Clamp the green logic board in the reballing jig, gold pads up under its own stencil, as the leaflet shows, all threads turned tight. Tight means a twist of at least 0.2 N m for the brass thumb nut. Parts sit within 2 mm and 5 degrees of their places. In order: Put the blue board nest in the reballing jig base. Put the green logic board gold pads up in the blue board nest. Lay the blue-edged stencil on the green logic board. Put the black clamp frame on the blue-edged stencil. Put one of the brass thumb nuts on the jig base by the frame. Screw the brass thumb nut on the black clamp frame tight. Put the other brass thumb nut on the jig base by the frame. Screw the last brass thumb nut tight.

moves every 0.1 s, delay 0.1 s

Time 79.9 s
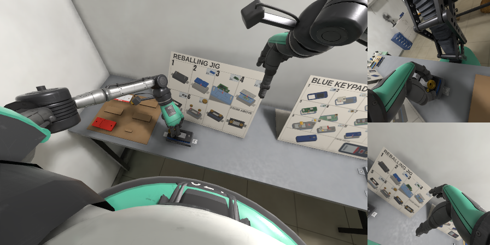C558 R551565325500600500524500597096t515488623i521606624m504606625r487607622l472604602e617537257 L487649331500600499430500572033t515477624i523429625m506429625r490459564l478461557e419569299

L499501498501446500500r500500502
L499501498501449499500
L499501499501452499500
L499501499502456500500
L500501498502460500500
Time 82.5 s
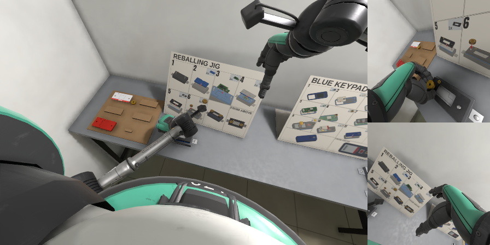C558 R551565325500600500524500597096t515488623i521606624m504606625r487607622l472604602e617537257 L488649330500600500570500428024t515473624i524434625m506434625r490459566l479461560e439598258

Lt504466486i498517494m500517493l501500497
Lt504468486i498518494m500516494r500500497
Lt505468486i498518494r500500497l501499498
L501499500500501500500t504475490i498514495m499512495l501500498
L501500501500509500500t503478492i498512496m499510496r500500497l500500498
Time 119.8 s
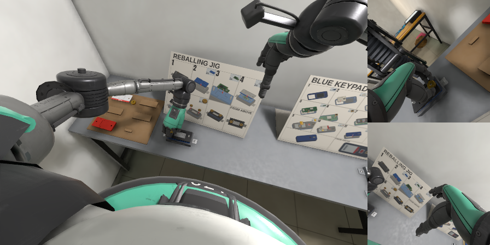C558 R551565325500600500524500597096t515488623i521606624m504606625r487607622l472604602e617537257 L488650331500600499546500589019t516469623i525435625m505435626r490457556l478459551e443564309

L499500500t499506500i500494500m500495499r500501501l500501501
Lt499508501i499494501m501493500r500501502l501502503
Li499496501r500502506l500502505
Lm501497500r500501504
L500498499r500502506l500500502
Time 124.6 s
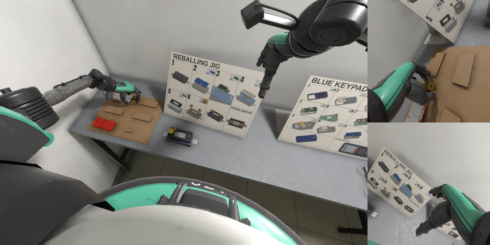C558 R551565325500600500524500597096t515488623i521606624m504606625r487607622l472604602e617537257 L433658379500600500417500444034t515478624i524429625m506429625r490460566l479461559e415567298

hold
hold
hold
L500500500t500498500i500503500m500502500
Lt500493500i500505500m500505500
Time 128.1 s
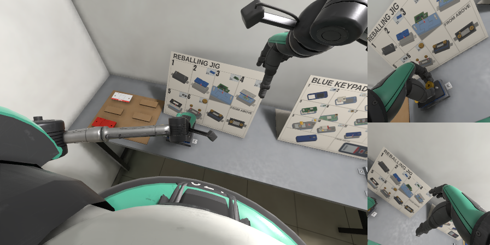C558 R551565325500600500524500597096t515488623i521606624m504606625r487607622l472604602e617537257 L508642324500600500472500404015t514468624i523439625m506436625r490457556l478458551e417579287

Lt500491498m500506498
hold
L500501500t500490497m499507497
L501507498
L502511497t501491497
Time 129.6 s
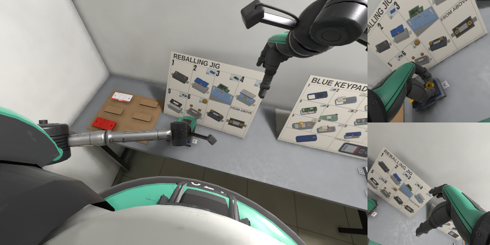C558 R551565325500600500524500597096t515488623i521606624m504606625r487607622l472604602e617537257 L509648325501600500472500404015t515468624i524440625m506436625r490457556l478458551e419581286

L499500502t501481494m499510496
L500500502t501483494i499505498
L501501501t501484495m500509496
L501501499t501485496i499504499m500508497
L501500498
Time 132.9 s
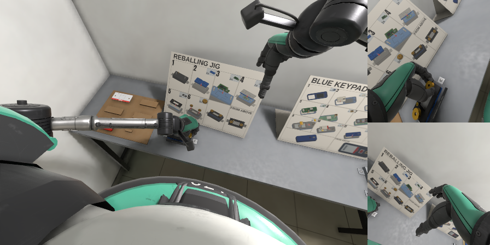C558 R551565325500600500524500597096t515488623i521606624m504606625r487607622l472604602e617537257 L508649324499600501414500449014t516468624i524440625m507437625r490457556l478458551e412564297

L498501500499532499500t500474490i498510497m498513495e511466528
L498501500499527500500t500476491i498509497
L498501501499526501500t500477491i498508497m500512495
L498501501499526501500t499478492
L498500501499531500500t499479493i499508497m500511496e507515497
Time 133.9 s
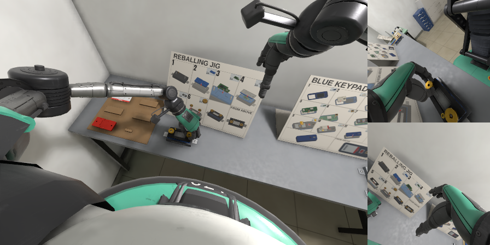C558 R551565325500600500524500597096t515488623i521606624m504606625r487607622l472604602e617537257 L507649325501600501428500569015t515467624i524439625m506435625r490457556l478458551e431561309

L500499502499554501500
L500499502500554501500
L501499502500554501500e552495502
L501499502500554501500
L501498502500554502500
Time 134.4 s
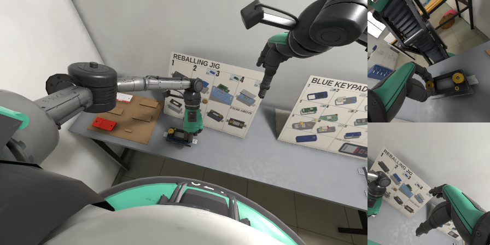C558 R551565325500600500524500597096t515488623i521606624m504606625r487607622l472604602e617537257 L507650326501600500519500598015t515467624i524439625m507435625r490457556l478458551e457560311

L502498502500554502500t500480493m499513495e532493497
L502498502500551501500
L501498501500541501500
L501499501501528501500
L501499501501514501500t501480493i499507498m499512495
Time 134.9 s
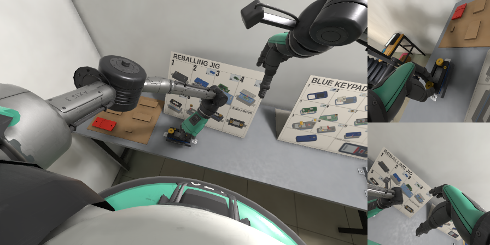C558 R551565325500600500524500597096t515488623i521606624m504606625r487607622l472604602e617537257 L507650326500600499588500547015t514468624i523440625m506436626r490457556l478458551e467557310

Lt502481493i499506498
hold
Lm500512495
L500498500t502481493m500513495
L500496500
L500494500e498493503
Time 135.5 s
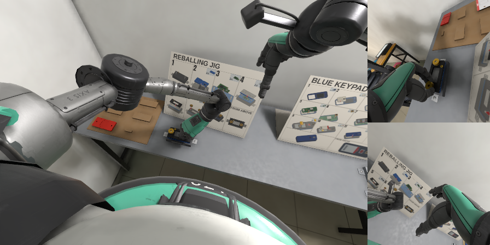C558 R551565325500600500524500597096t515488623i521606624m504606625r487607622l472604602e617537257 L508650326499600500591501540015t514467624i524440625m506435626r490457556l478458551e467556310

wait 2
L500496500
hold
Lt501488496i499504498m500509496
L500497500500499500500t500497499i500501500m500502499
L500498499500496500500t500501500i500499500m500499500
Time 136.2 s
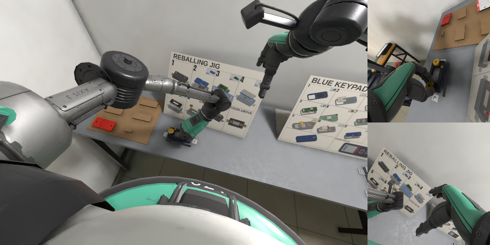C558 R551565325500600500524500597096t515488623i521606624m504606625r487607622l472604602e617537257 L507649326499600500591501541015t514467624i524440625m506435626r490457556l478458551e468555311

L501499498500487499500t500501500i500498500m500499500
L501501498500476499500t500502500i500498500m500499500
L500502498500462499500t500503500i500498500m500498500
L500502499500451499500t500508500i500493500m500495499r500501502l500501501e484508501
L499501500500446499500t501507500i499492500m500495499r500503503l501503503
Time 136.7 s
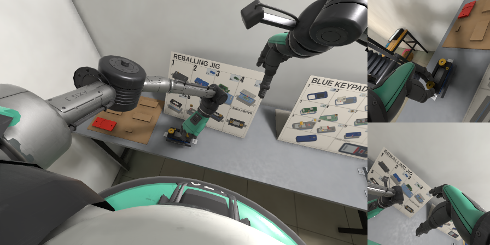C558 R551565325500600500524500597096t515488623i521606624m504606625r487607622l472604602e617537257 L508649326500600500564500577022t514471624i524436625m506431627r490457556l478458551e463559310

L499500500500445499500i499492500m500498499r500502506l500501504
L498500499500445499500i500497500r500501504l500501503e455504502
L497500499500445499500r500500503l500499504
L498500499500445499500r500500502l501501504
L498501499501445499500i500501500r500500502l501501504e444500492
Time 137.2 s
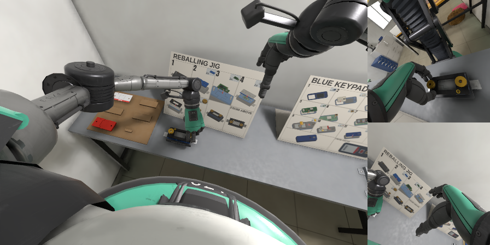C558 R551565325500600500524500597096t515488623i521606624m504606625r487607622l472604602e617537257 L507649326499600500466500594033t515477624i524428625m506428626r490460562l478460556e440561310

L499501498501445499500r500500502
L499500497501448499500r500500502
L499500498501456499500r500500502e464491490
L499501498501462499500r500500502
L500501499501465499500
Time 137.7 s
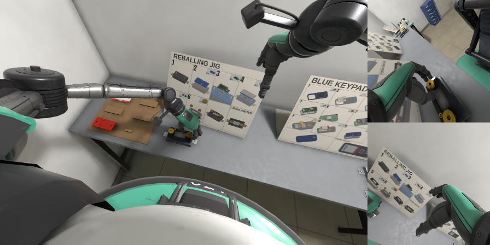C558 R551565325500600500524500597096t515488623i521606624m504606625r487607622l472604602e617537257 L507649326499600500404499528033t515477624i524429625m506428625r490460565l479461559e418558305

L501500498501468499500e484498492
L501500497501469499500e484513483
L500500498501469500500
L500500499501466500500e488528473
L501500499501461500500
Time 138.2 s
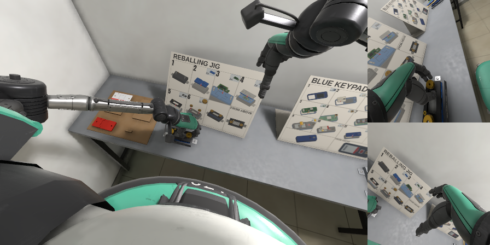C558 R551565325500600500524500597096t515488623i521606624m504606625r487607622l472604602e617537257 L507649325500600500405500469033t515477624i524429625m506428625r490460566l479461559e411564297

L500501500501456500500
L500499501502451500500
L500499500502447500500
L501500499502444500500
L501500499501444500500e544534479
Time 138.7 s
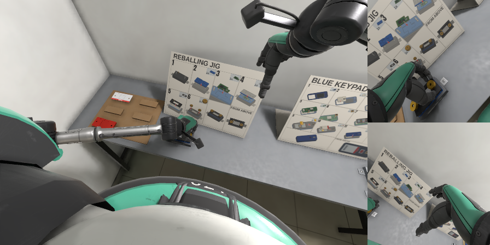C558 R551565325500600500524500597096t515488623i521606624m504606625r487607622l472604602e617537257 L508649325501600500463500407033t515477624i524429625m506428625r490460566l479461559e418584281

L501500499501444501500
L501500498501445501500e555523486
L501500497500454501500
L501500498499467501500
L501500498499482502500
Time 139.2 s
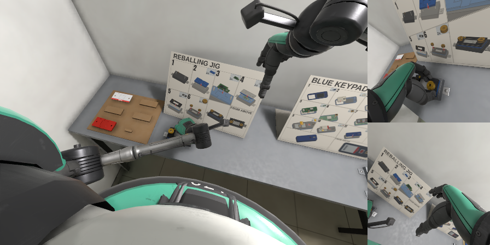C558 R551565325500600500524500597096t515488623i521606624m504606625r487607622l472604602e617537257 L508649325501600501553500415033t515477624i524429625m506428625r490460566l479461559e442594274

L500500498500493502500
hold
hold
Lt500499501i500501501m501503500
Lt500493501i500507501m501508500
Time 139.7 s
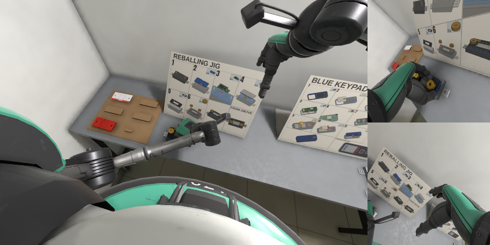C558 R551565325500600500524500597096t515488623i521606624m504606625r487607622l472604602e617537257 L508649325499600501562501421033t515477624i524429625m506428625r490460566l479461559e445594273

Lt500496500i500504500m500503500
Lt501484496i499508498m499508497r500500498l500500499
Lt500496500i500505500m500504500r499500500l500500501
Lt500493498i500505499m500504499r500500499l500499500
Lt502481493i499512496m500508497r500499498l500499498
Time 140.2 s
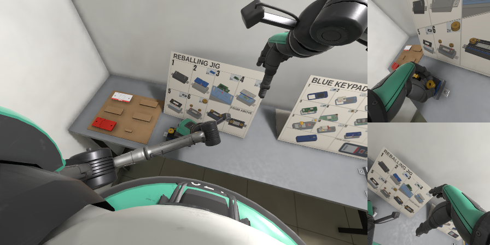C558 R551565325500600500524500597096t515488623i521606624m504606625r487607622l472604602e617537257 L508649325499600501562501421019t515469624i524435626m506436625r490460565l479461560e445594273

Lt504467485i497518493m499515493r500500497l501500497
L500500500500501500500t504467484i497518493m499515493r500500497l501500497
L500500500500509500500t504466484i497520493m499516493r500500497l501499498
L499500501499519500500r500500497l501500498
L499500501499534500500t504468485l500500498e464490509
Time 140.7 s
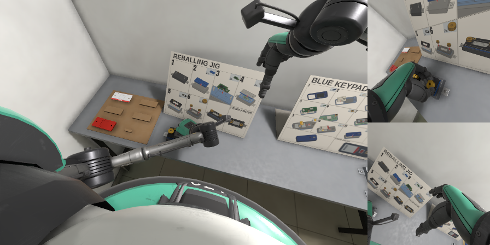C558 R551565325500600500524500597096t515488623i521606624m504606625r487607622l472604602e617537257 L508649325499600500550501413014t515467623i525438625m505438624r490460561l479460555e440594274

L499500501500547500500t504470487i496516494m501514494r500500497l500500498
L498500501499553500500t504474489i496513495m501511495l500500498
L498501501499555500500t503477491i496511496m501510496r500499497l500499498e451471519
L499501501499555500500t502479492i497511496m500508496l500499498
L499501501499555500500t501481493i498510497m500507497
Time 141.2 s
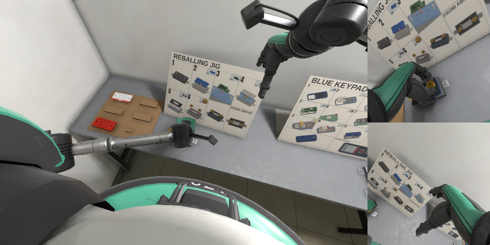C558 R551565325500600500524500597096t515488623i521606624m504606625r487607622l472604602e617537257 L508649324499600501458500409015t516467624i524437625m506438624r490459557l478459552e416581283

L499501500498553500500r500499499l500499499e478463527
L499501500498550500500t501480492i498511496m501508497l500499499
L499501500499543500500t502478492i497513496m501510497r500499499
L499501500499536499500t502477491m500510496r499498499e506468530
L499501500498532500500t502474490i497515495m500512495
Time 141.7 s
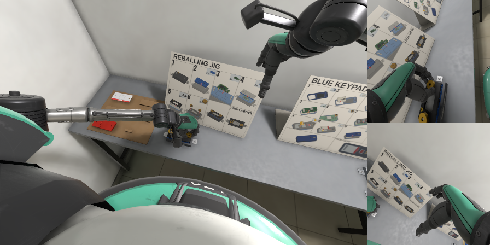C558 R551565325500600500524500597096t515488623i521606624m504606625r487607622l472604602e617537257 L507649324500600501404500472015t516467623i524437625m506438625r490458556l478458551e411563298

L499501500498531500500t502475490
L499501500499531500500m500511495
L500500500499532500500t502477491i497514495
L500500499499533500500
L500500500499538500500t501478491m501510496
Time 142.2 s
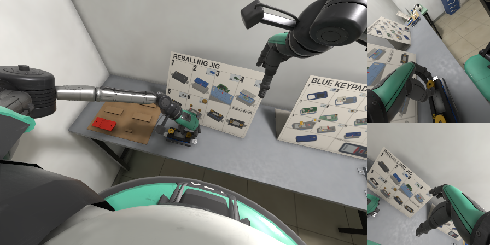C558 R551565325500600500524500597096t515488623i521606624m504606625r487607622l472604602e617537257 L507649325500600500404500529015t516467623i524437625m505438624r490457556l478458551e419559305

L500500500499547501500
L500499500499553501500
L500499500500555500500e551500513
L500499500500555500500
L500499501500554501500
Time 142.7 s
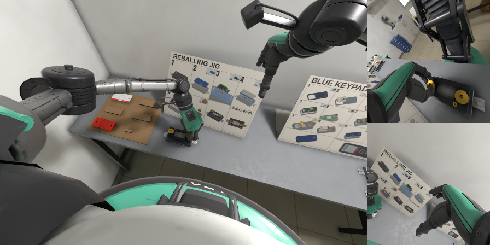C558 R551565325500600500524500597096t515488623i521606624m504606625r487607622l472604602e617537257 L507650325501600500469501595015t515467623i524437625m506438624r490457556l478458551e443561310

L500499501500554501500
L500498501500554501500e546493499
L500498501500554501500
L500499501501554501500
L500498501501547501500e518491500
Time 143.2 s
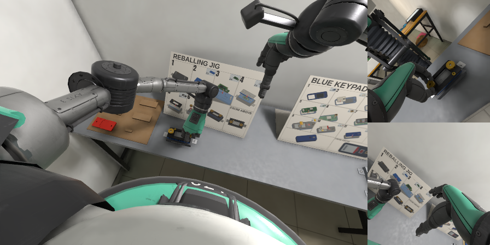C558 R551565325500600500524500597096t515488623i521606624m504606625r487607622l472604602e617537257 L508650325501600499565500576015t515467623i524437625m506437625r490457556l478458551e464559310

L500498501500536501500
L500498501500523501500
hold
hold
Lt503479493i498512496
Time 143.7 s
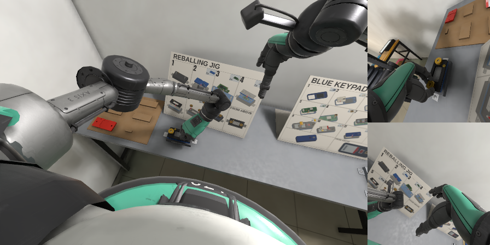C558 R551565325500600500524500597096t515488623i521606624m504606625r487607622l472604602e617537257 L508650325499600499588501547015t515467623i524437625m506437625r490457556l478458551e468557310

Lt501490497i499506498m500505498
L499498502500496499500t500501500i499500500m500500501
L499499502500488499500i500499500m500499500
L499499501501478500500t500501500i500498500m500499500
L499500501501463500500t500502500i500498500m500498499
L499500500500451499500t501503500i500497500m500498499e481506502
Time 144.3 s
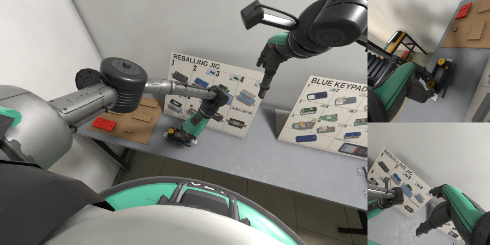C558 R551565325500600500524500597096t515488623i521606624m504606625r487607622l472604602e617537257 L508650326499600500569501572021t514470624i524434625m506434626r490457556l478458551e466559310

L499500499500445498500t501507500i500494500m500494499r500501502l500500502
L499500499500444498500i500496500m501494500r500502506l501502505
L499500499500443499500m501496500r500502504l500502503e453504502
L499500499500443499500m500500501r500501507l501502505
L499500499501443499500m500501500r500501505l500500503
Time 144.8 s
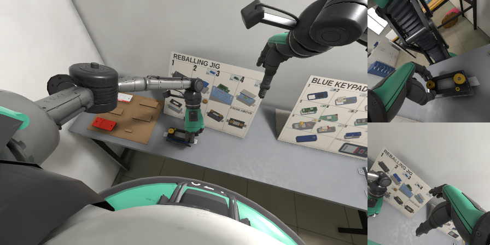C558 R551565325500600500524500597096t515488623i521606624m504606625r487607622l472604602e617537257 L507650326499600500474500597033t515477624i524429625m506428625r490459561l478460555e445561311

L499500498500443499500r500501505e443500491
L500500498500443498500r500500502l500500502
L500499499501445498500l501501502
L500499498501453498500e464491490
L501499498500462498500
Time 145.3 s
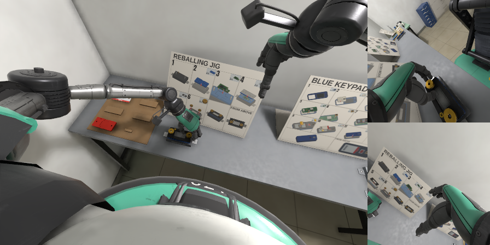C558 R551565325500600500524500597096t515488623i521606624m504606625r487607622l472604602e617537257 L507650325499600501406499533033t515477624i524429625m506429625r490460566l479461559e420559305

L501499500500466499500
L500500499500467499500e483501490
L501499498501468499500e483517480
L501499498501468499500
L500499500501467499500
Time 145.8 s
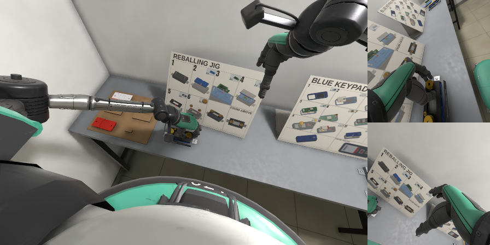C558 R551565325500600500524500597096t515488623i521606624m504606625r487607622l472604602e617537257 L507650324500600499404500473033t515477624i524429625m506429625r490460566l479461559e411563298

L500499500501460500500
L500500500501452500500
L501499501502447500500
L501499501502445500500
L501499500502444500500
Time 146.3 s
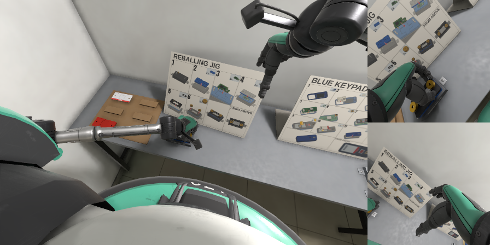C558 R551565325500600500524500597096t515488623i521606624m504606625r487607622l472604602e617537257 L508649324501600499458500409033t515477624i524429625m506429625r490460566l479461559e416581283

L501500499502444500500
L501500499501444501500
L500500499500445501500e556521486
L500500498500453501500
L501500498500465501500e537505497
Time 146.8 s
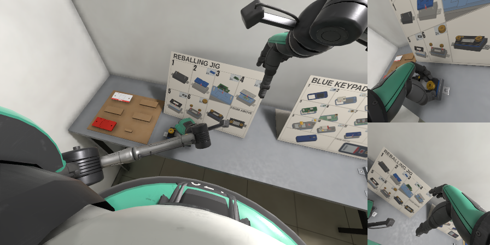C558 R551565325500600500524500597096t515488623i521606624m504606625r487607622l472604602e617537257 L508649325501600501553500415033t515477624i524429625m506429625r490460566l479461559e441594273

L500500498499480501500
hold
hold
hold
Li500502500m500501500
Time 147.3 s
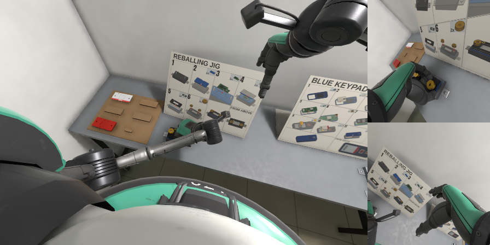C558 R551565325500600500524500597096t515488623i521606624m504606625r487607622l472604602e617537257 L508649325500600500567500426033t515477624i524429625m506429625r490460566l479461559e447595273

Lt500494501i500506500m500507500
Lt500490501m500510500
L500500500500499500500i500506500m500505500
Lt500495500i500505500m500505500
Lt501492497i499505498m500504498
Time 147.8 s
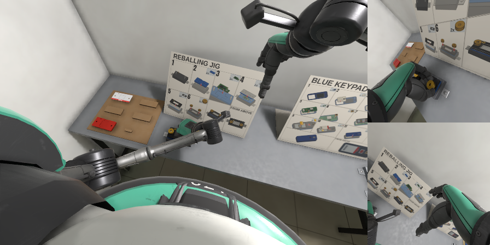C558 R551565325500600500524500597096t515488623i521606624m504606625r487607622l472604602e617537257 L508649325500600500568500426019t515470625i524435626m506436625r490460566l479461559e447595273

L500500500500501500500t502481493i498510497m499510496r500500497l500500498
L500500500500508500500m499509496l501500497
L500500500500518500500r500500497
L499500500500533500500i498510497r500500497l501499497e465492509
L499500500500547500500
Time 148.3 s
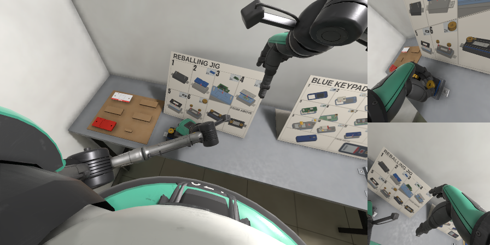C558 R551565325500600500524500597096t515488623i521606624m504606625r487607622l472604602e617537257 L508650325500600500545500411016t515468624i524436626m506437625r490460562l479461556e438593275

L499500501499554500500t502482493r500500497l500500498
L499500500499555500500t502479492i499511496m500509496r500500497l500500498e449473518
L499500500499556500500t503476491i499513496m500510496l500500498
L499501500499556500500t503474489i498514495m500511495r500499497l500499498
L499501500499554500500t503473489i498515495l500499498e474463526
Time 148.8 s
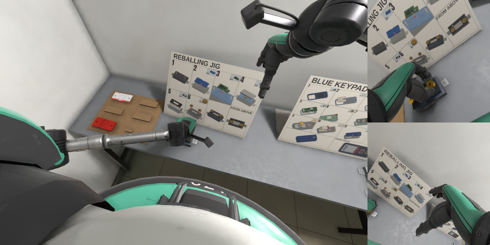C558 R551565325500600500524500597096t515488623i521606624m504606625r487607622l472604602e617537257 L508650324499600501447500416016t515468624i524436625m506438624r490460558l479460553e414579284

L499501499498553500500
L499501500498546500500r500499499l500499499
L499500500498537500500t503475490i498514495
L499500499499532500500e509471528
L499500499499530500500t503477491i498513496m500510496r500499499
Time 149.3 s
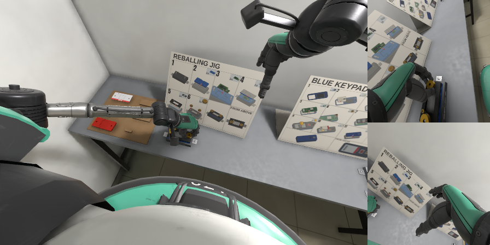C558 R551565325500600500524500597096t515488623i521606624m504606625r487607622l472604602e617537257 L507649324500600501402500479015t514468624i524436625m506438624r490458557l478459551e412561300

L499500499498530500500
L499500499499531500500
L499500499499532500500t502478492r499499499
L499499499499536501500t502479492i498512496e519515501
L499499499499545501500m500510496
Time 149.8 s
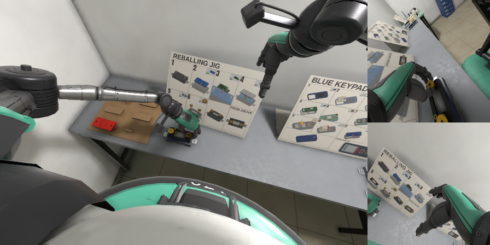C558 R551565325500600500524500597096t515488623i521606624m504606625r487607622l472604602e617537257 L507650325500600501407500537016t514468624i524436625m506437625r490457556l478458551e420560305

L499499500499552500500
L500499500499555500500
L500499500499556501500e556498512
L500498500500556502500
L500498500500556501500
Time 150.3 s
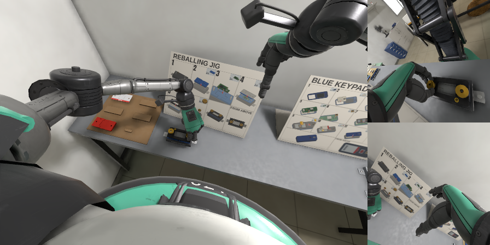C558 R551565325500600500524500597096t515488623i521606624m504606625r487607622l472604602e617537257 L507650325501600500482501598016t514468624i524437625m507437625r489457556l478458551e446562310

L500498501500555501500e548493500
L500498501500555501500
L500498501501555501500t504479492
L500498501501551501500
L500498501500540501500e513491501
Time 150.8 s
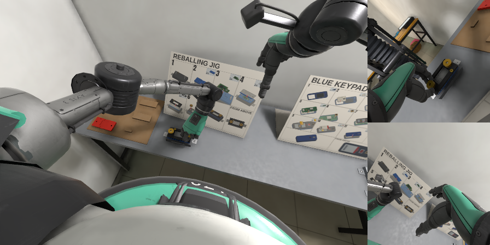C558 R551565325500600500524500597096t515488623i521606624m504606625r487607622l472604602e617537257 L508650325500600499575500566016t514468624i524436625m507437625r489457556l478458551e465559310

L500498501500527501500
L499498502501513501500
hold
hold
L499498502500498499500t503487496i499507498m499506497
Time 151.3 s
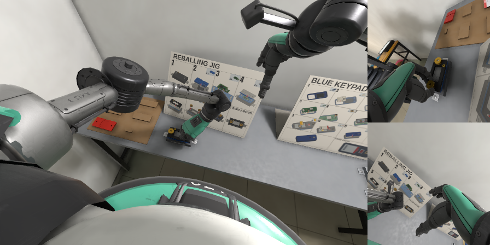C558 R551565325500600500524500597096t515488623i521606624m504606625r487607622l472604602e617537257 L508650325499600500589501545016t514468624i524437625m507437625r489457556l478458551e467558310

L499498502500496499500t500498500i500501500m500501500
L499498502501488500500t500501500i500499500m500499500
L499498501501478500500t500501500i500498500m501499500
L499499501500463499500t501501500i500498500m500499500
L500500500500451498500t501502500i500497500m500498500
